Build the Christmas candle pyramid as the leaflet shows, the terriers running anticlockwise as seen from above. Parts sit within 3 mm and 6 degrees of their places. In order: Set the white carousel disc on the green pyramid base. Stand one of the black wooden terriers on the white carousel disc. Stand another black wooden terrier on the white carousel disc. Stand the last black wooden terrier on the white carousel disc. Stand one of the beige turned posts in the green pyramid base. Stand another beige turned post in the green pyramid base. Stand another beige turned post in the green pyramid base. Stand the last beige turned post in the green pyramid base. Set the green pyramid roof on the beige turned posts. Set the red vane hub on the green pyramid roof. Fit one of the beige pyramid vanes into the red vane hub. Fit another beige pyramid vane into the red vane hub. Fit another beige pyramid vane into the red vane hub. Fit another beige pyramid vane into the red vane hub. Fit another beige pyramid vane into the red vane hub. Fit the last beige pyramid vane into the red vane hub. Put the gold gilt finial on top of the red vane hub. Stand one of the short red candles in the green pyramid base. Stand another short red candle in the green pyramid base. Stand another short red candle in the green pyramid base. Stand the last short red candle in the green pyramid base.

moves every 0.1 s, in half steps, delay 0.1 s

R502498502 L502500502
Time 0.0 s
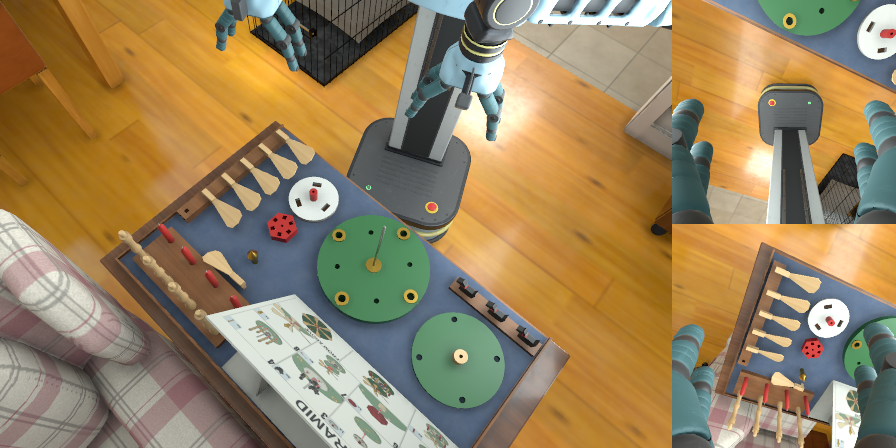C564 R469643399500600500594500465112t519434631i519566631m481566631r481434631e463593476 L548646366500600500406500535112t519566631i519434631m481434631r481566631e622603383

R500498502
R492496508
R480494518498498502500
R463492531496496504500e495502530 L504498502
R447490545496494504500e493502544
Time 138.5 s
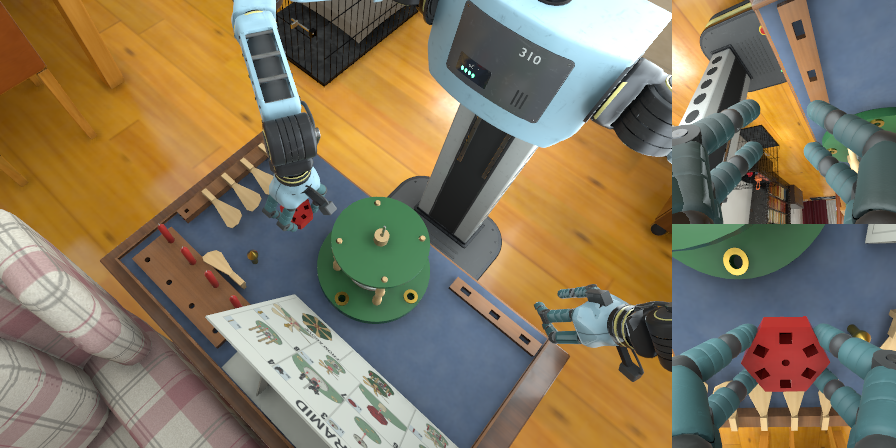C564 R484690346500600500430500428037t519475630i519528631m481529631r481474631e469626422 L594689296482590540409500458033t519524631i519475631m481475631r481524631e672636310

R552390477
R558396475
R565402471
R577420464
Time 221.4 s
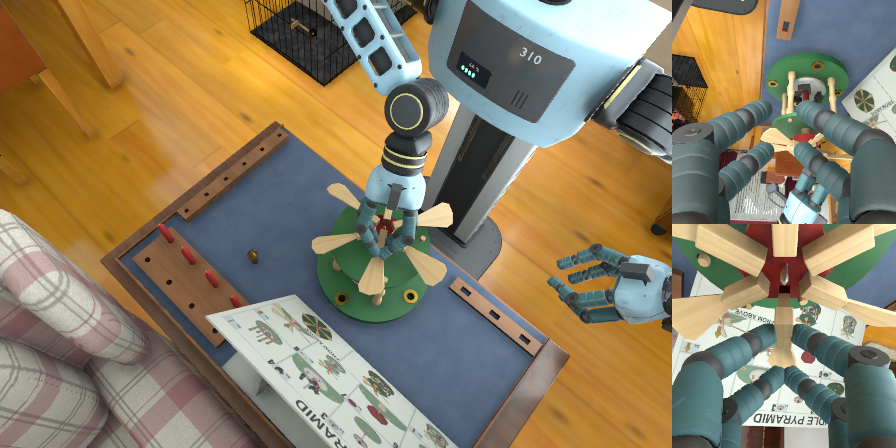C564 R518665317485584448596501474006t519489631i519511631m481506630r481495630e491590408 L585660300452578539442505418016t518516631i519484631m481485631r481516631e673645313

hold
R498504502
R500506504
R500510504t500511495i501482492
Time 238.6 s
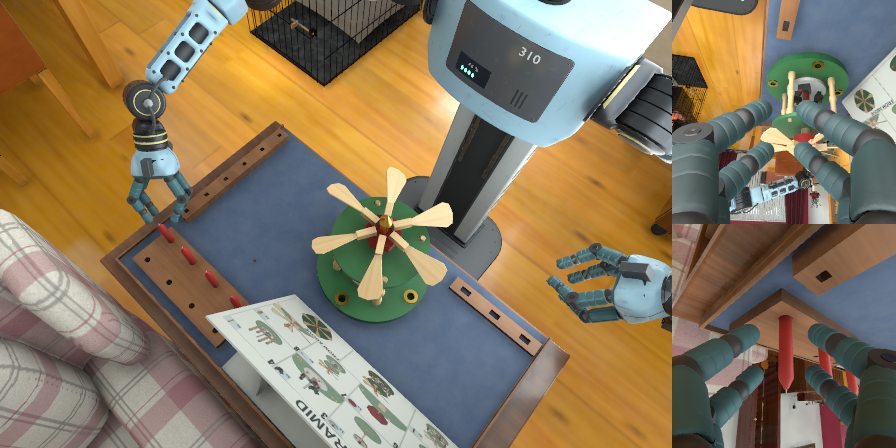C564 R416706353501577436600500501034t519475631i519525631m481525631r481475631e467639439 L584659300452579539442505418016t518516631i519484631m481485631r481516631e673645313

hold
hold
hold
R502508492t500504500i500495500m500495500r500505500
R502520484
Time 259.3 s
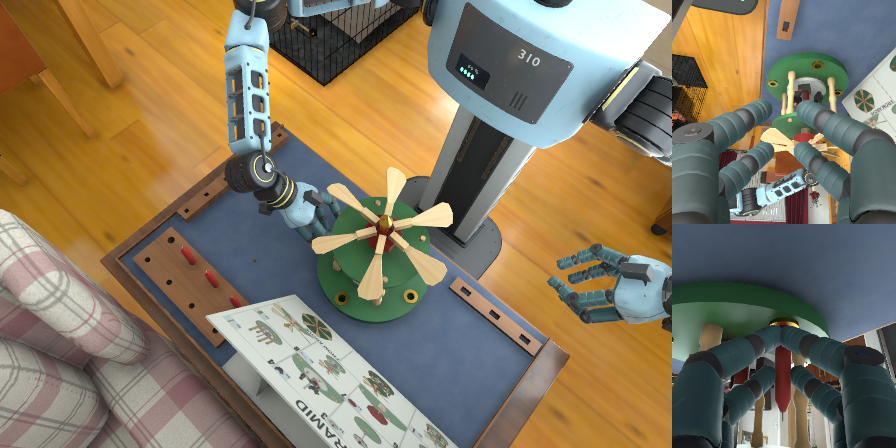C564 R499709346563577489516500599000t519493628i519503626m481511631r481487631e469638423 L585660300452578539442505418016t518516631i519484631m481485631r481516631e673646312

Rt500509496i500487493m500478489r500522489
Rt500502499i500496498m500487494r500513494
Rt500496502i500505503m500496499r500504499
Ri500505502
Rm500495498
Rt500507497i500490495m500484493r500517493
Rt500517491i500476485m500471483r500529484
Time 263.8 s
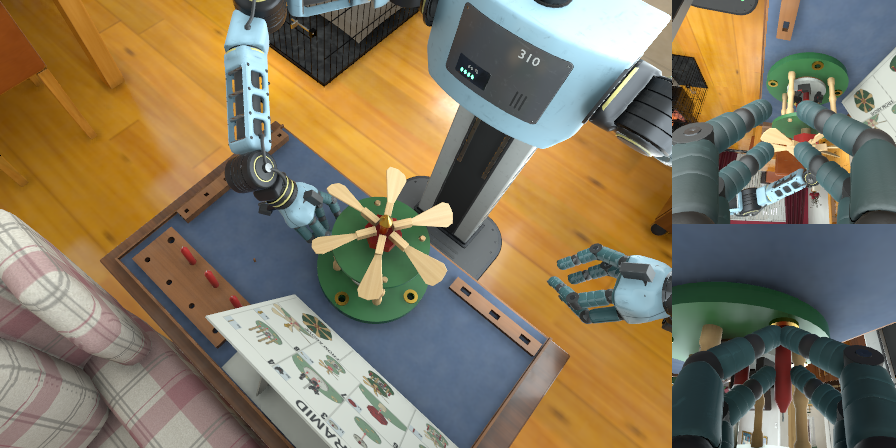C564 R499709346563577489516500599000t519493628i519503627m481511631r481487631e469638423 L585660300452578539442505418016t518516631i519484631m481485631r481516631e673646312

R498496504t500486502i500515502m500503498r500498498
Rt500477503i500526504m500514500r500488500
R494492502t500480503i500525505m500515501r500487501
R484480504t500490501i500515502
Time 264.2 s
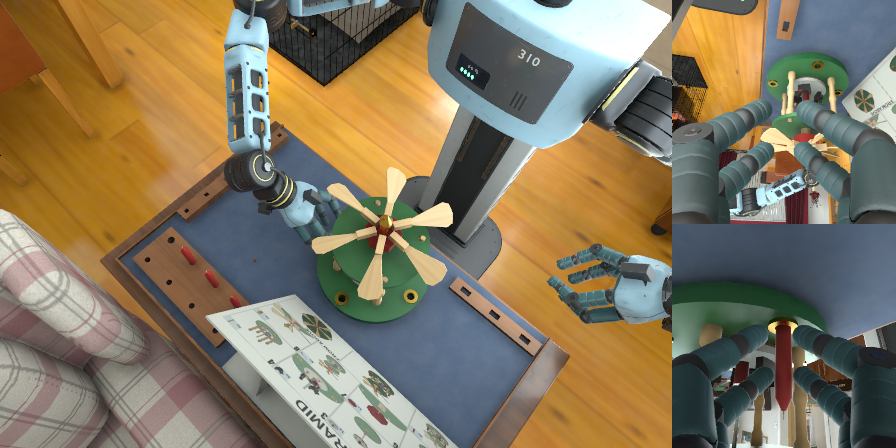C564 R499708346563577489516500599026t519477631i519519629m481518630r481481630e468638423 L585659300452578539442505418016t518516631i519484631m481485631r481516631e673646312

R470466507500502500500t500498501i500505501m500505501r500495501
R454458509502508502500t500501500m500501500r500499500
R436460509504520506500t500502500i500499500
R414470508506540510500
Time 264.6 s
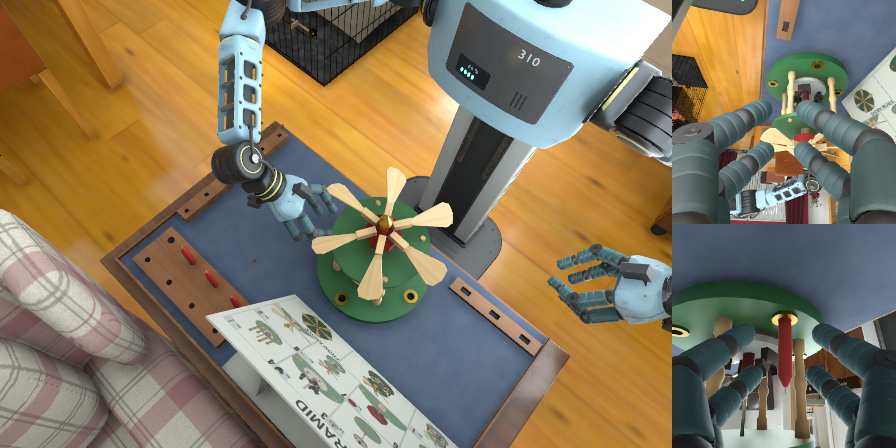C564 R493703347562578488519500598040t519472631i519528631m481526631r481475631e468636425 L585660300452578539442505418016t518516631i519484631m481485631r481516631e673646312

R396480506508556512500i500498500
R388490504506568514500t500501500
R388496502504572512500t500501500
R392498502502576510500t500501500e499486538
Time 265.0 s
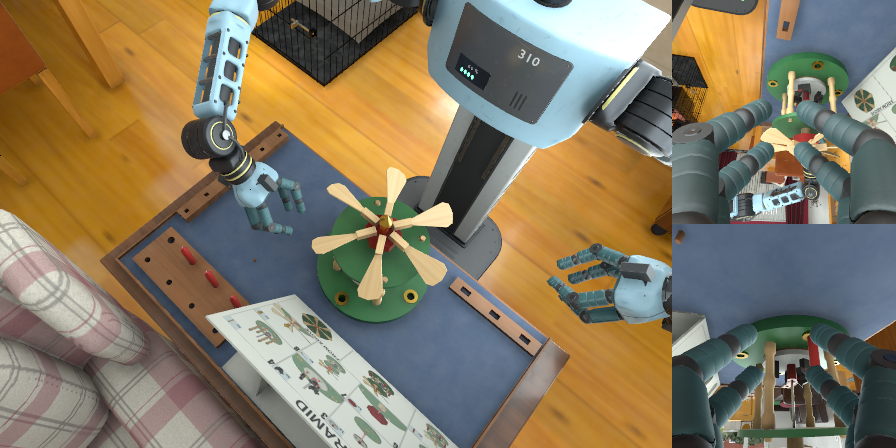C564 R475700347549582472551498586037t519473631i519526631m481525631r481475631e467633432 L585659300452578539442505418016t518516631i519484631m481485631r481516631e673646312

R394500502500576506500e501488536
R396500502496578504500t500501500i500499500e501492534
R394500502492578502500e501496530
R392502502488576498500e500500522
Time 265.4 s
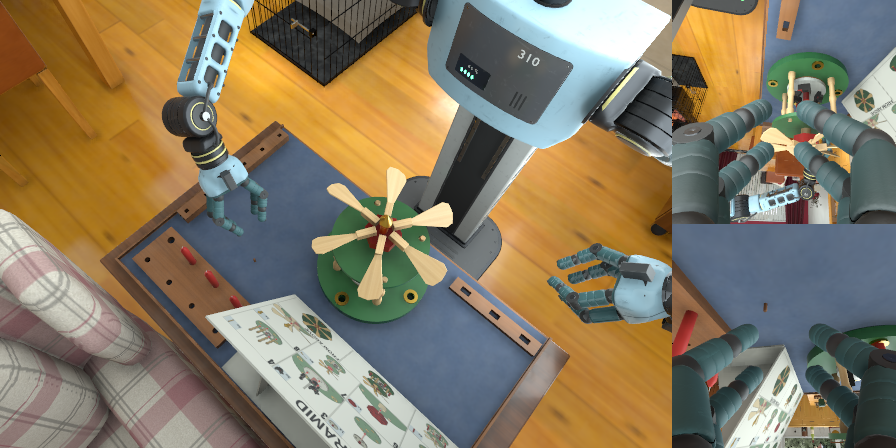C564 R455700346529584453584501554035t519474631i519526631m481525631r481475631e467631439 L585659300452578539442505418016t518516631i519484631m481485631r481516631e673646312

R388504500486572496500
R388510494486566494500
R402518486486554496500
R436530475490536498500
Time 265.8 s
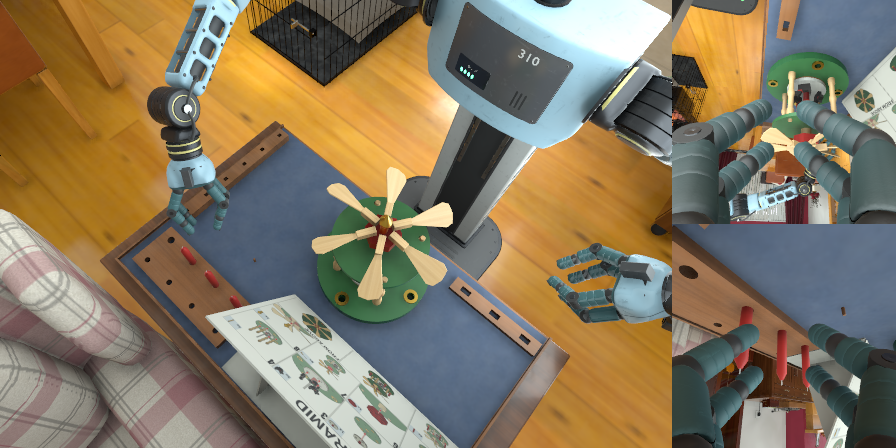C564 R435701345508579439599500514034t519475631i519525631m481525631r481475631e467631442 L585659300452579539442505418016t518516631i519484631m481485631r481516631e673646312

R469536473494518500500
R492526480
hold
hold
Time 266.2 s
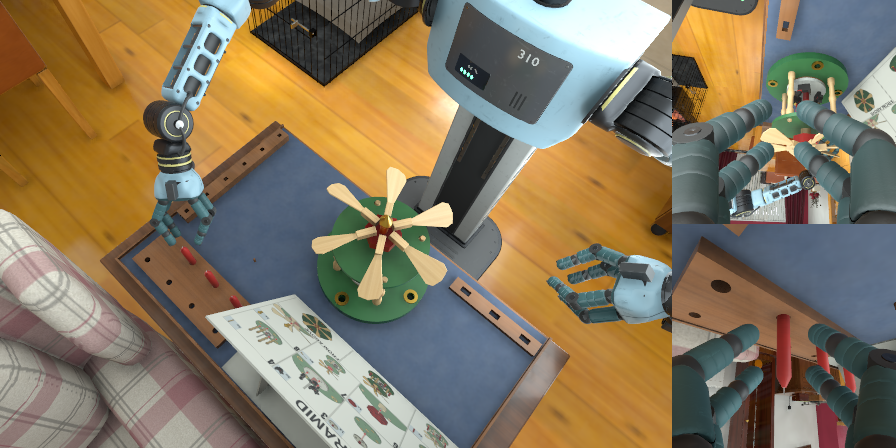C564 R429706341501577436600500502034t519475631i519525631m481525631r481475631e467635436 L584660300452579539442505418016t518516631i519484631m481485631r481516631e673646312

hold
R502510492t500505500i500496500m500495500r500505500
R500520482
R502526478t500505500i500496500m500495500
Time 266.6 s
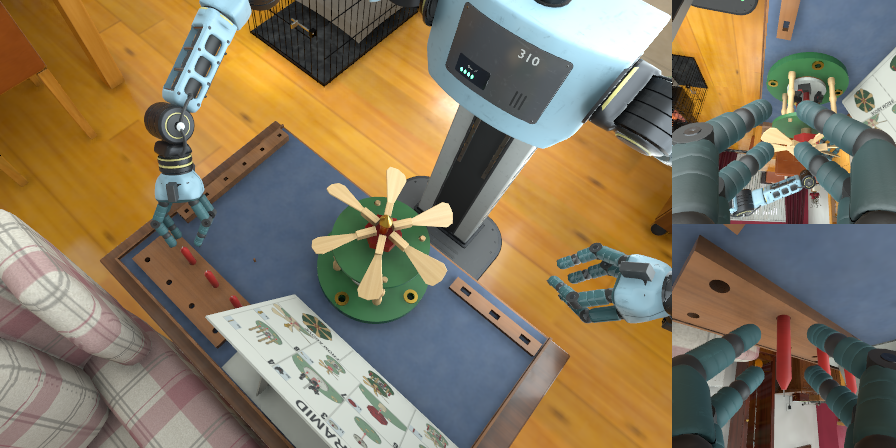C564 R429707340501577436600500502030t519477631i519524631m481523631r481477631e467636436 L585659300452579539442505418016t518516631i519484631m481485631r481516631e673646312

R502520482t500505500i500496500m500495500r500505500
R502514492t500505500i500496500m500495500
Rt500505500i500496500m500495500r500505500
Rt500505500i500496500m500495500r500505500
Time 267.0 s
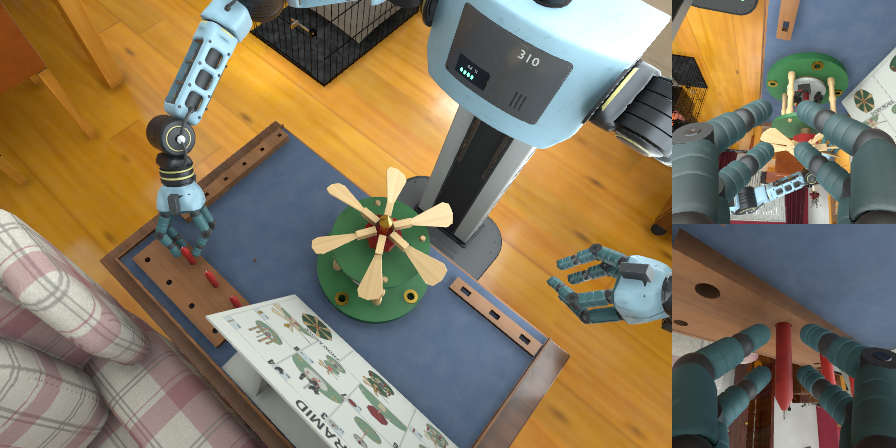C564 R429711337501577436600500502019t519483631i519519631m481517631r481482631e467639431 L584660300452579539442505418016t518516631i519484631m481485631r481516631e673646312

Rt500505500i500496500m500495500r500505500
Rt500505500i500496500m500495500r500505500
Rt500505500i500496500m500499500r500500501
Rt500505500i500496501r500499500
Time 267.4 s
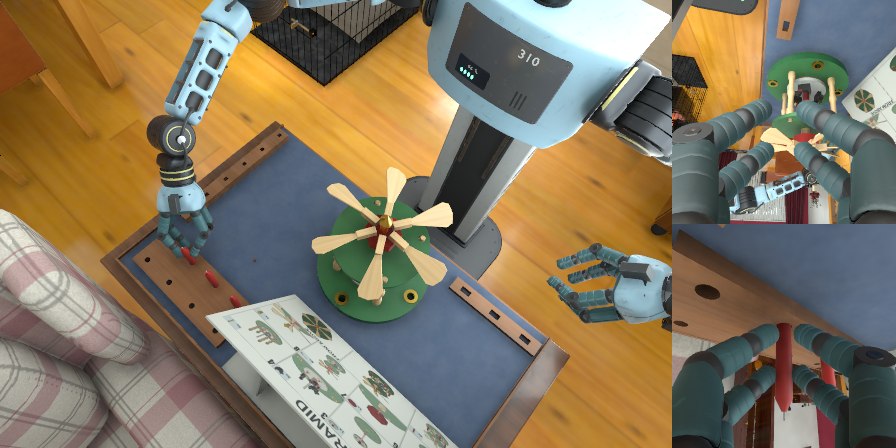C564 R429711337501577436600500502008t519490631i519514631m481513632r481486631e467639431 L585659300452578539442505418016t518516631i519484631m481485631r481516631e673646312

Rt500505500i500496501
Ri500495500
Ri500494500
Rt500501500i500494500
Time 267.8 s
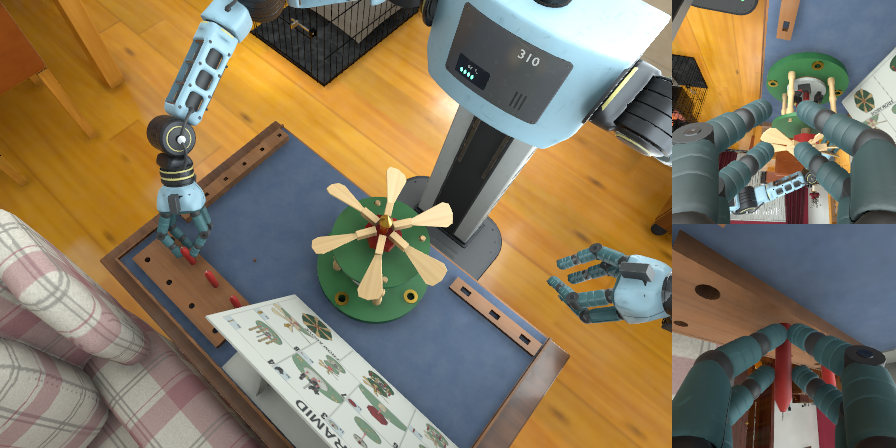C564 R429711337501577436600500502000t519495631i519510631m481513631r481485631e467639431 L584659300452578539442505418016t518516631i519484631m481485631r481516631e673646312

Rt500504498i500495497m500494498r500507498
Rt500506497i500493496m500491497r500509497
Rt500504498i500496497m500494498r500506498
Rm500495498r500505498
hold
R502492502
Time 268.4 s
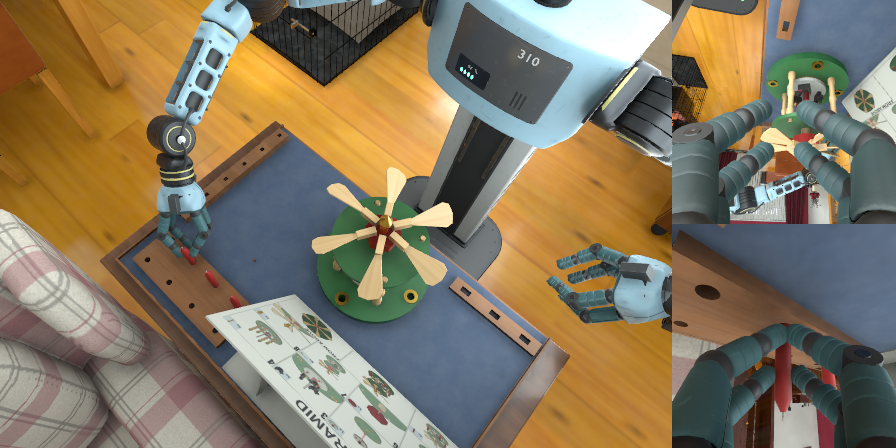C564 R429711337501577436600500502000t519496631i519508631m481512631r481486631e467639431 L584659300452578539442505418016t518516631i519484631m481485631r481516631e673646312

R500486502
R500478502
R502472500i500496498
R512458498500496500500
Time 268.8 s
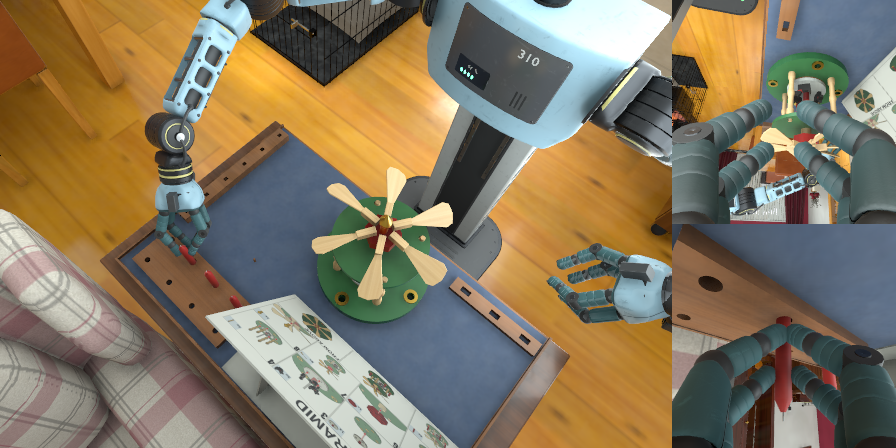C564 R428708337501577436600500502000t519496631i519508631m481512631r481486631e467638432 L584659300452578539442505418016t518516631i519484631m481485631r481516631e673646312

R528448491500488500500t500502499
R558448481500472500500
R587456470500456500500
R609468462500440500500
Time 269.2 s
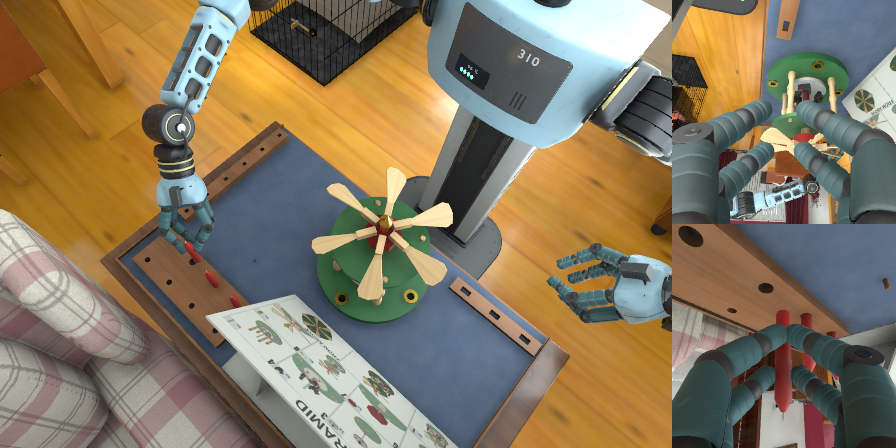C564 R435700335507577436599500512000t519496631i519508631m481512631r481486631e467634433 L584659300452578539442505418016t518516631i519484631m481485631r481516631e673646312

R617476458500430500500
R619484456500424500500
R619492456500420498500
R621500456500420498500i500497498
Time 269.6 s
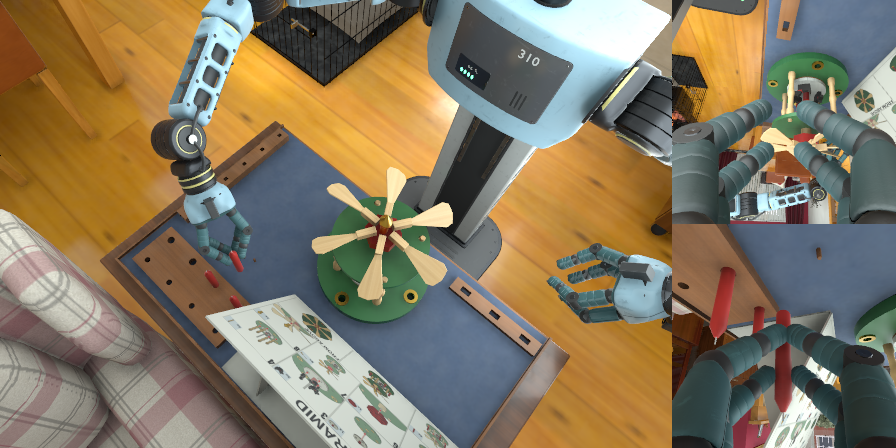C564 R456696327532577445586501551000t519496631i519508631m481512631r481486631e468634427 L584659300452579539442505418016t518516631i519484631m481485631r481516631e673646312

R621510456500420498500
R621516456498424500500
R619520456498428500500i500496499
R613520460498438500500
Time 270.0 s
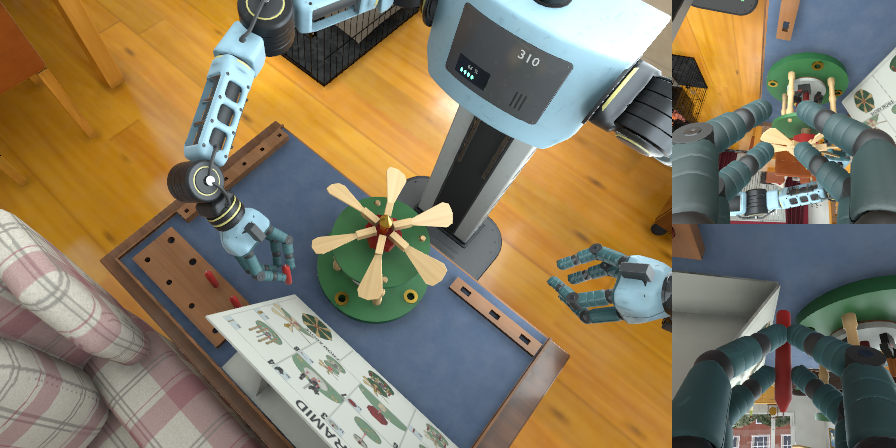C564 R477698319555577467552500586000t519496631i519509630m481512631r481486631e473638410 L585660300452579539442505418016t518516631i519484631m481485631r481516631e673646312

R605518466500450500500
R590514474500468500500e543504439
R574508481500484500500e525502467
R546506491e512498482
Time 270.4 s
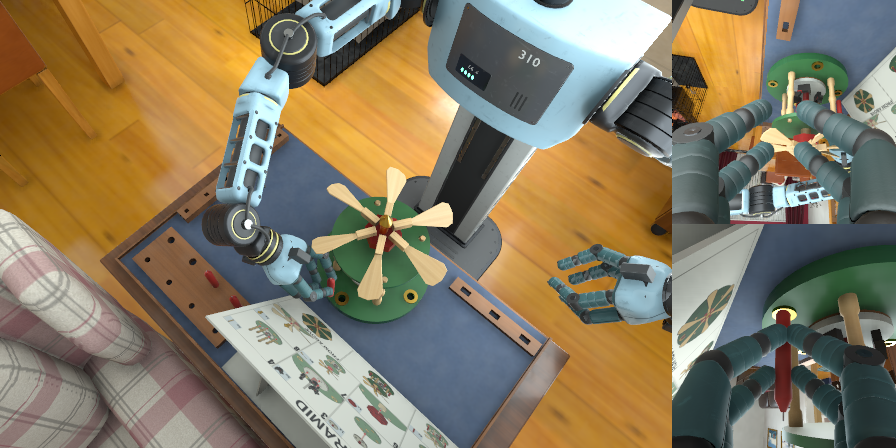C564 R496701313562577484525500597000t519496631i519509631m481512631r481486631e482642395 L585660299452578539442505418016t518516631i519484631m481485631r481516631e673646312

R522506498e506502492
Re504500494
hold
hold
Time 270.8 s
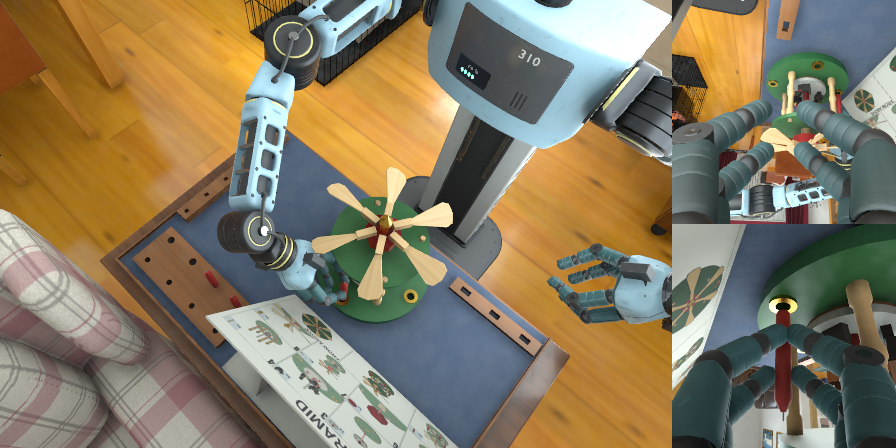C564 R500703312562577484524500597000t519496631i519509631m481512631r481486631e483641394 L585659300452578539442505418016t518516631i519484631m481485631r481516631e673646312

hold
hold
hold
R498498504
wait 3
R500500504
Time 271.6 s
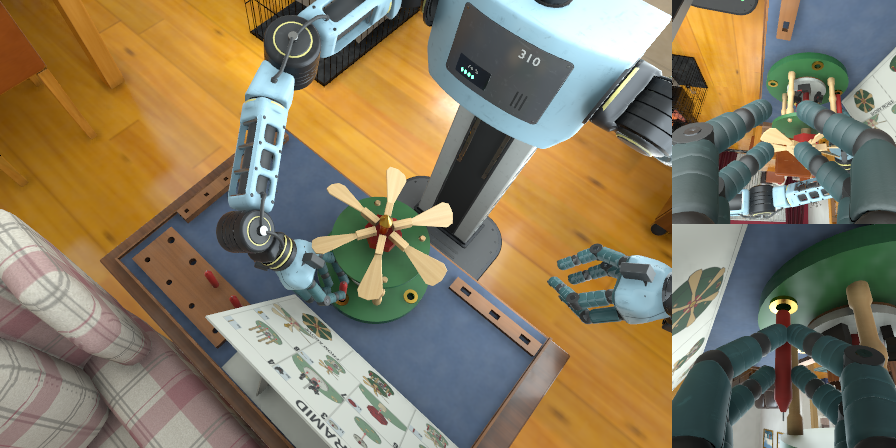C564 R500703312562577484525500597000t519496631i519509631m481512631r481486631e483641394 L585660300452578539442505418016t518516631i519484631m481485631r481516631e673646312

R500502504
R500504504
R500506504
R500508504
R500510504i500497498
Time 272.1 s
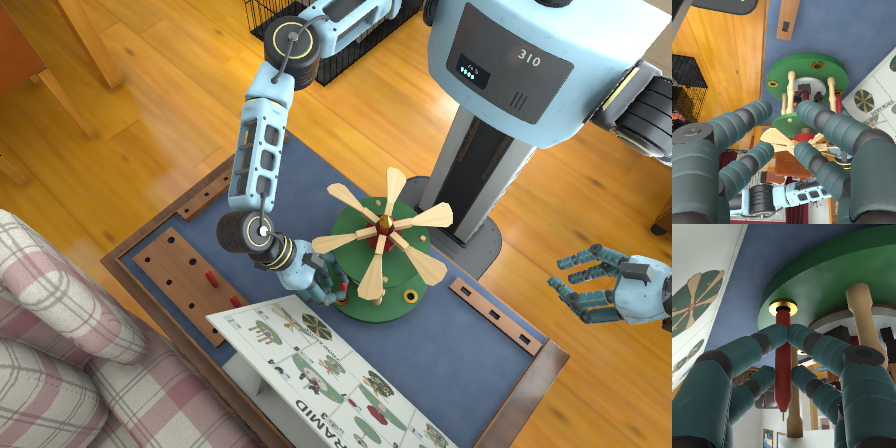C564 R499703313562577484524500597000t519496631i519509631m481512631r481486631e483642394 L585660300452578539442505418016t518516631i519484631m481485631r481516631e673646312

R500514504
R500518504
R500522504
R500520502
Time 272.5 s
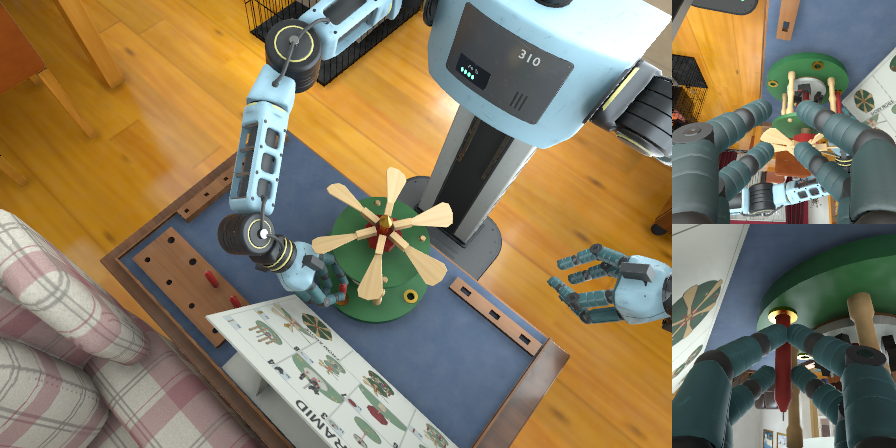C564 R499706313562577484525500597000t519496631i519509630m481512631r481486631e484643393 L585660300452578539442505418016t518516631i519484631m481485631r481516631e673646312

R500514502
hold
hold
hold
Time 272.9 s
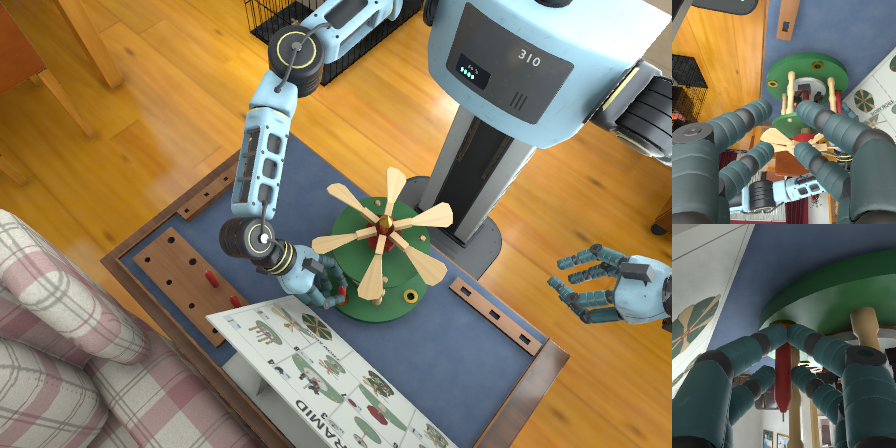C564 R499709312562577484525500597000t519496631i519509630m481512631r481486631e485645393 L585660300452578539442505418016t518516631i519484631m481485631r481516631e673646312

Ri500496499
Rt500501499
R500498504t500498500i500500499m500498499r500503499
Rt500491501i500506501m500502500r500499500
Rt500487501i500509501m500505500r500496500
R498496504t500489500i500508501
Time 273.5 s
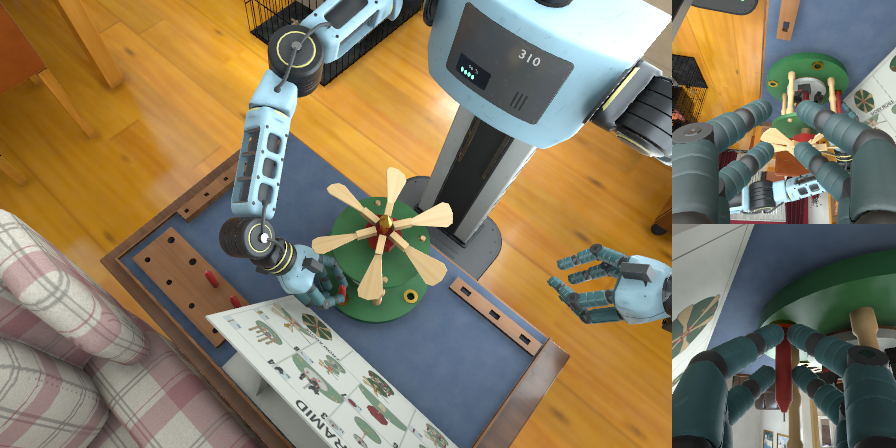C564 R499709313562577484525500597005t519490631i519512631m481514631r481485631e484645393 L585660300452578539442505418016t518516631i519484631m481485631r481516631e673646312

R488482506
R474466511t500498500
R460454521500500502500
R447450535502502506500t500501500
